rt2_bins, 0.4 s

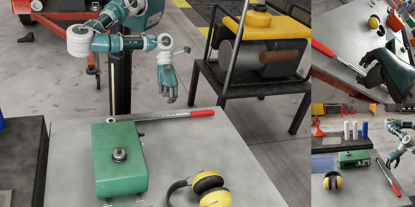R 416 -337 993, 0 1 -100, 72 -70 -1, 28, tips 15 26 124, 24 69 125, 6 69 125, -10 40 65, -21 39 59. Camera 840 -1214 1660, -39 71 -59, 85 53 7

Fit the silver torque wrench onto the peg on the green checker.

0 128 129 126 127 128 126 164 128 128 128 128 128 128 128 128 128 128 128 128 127 128 128
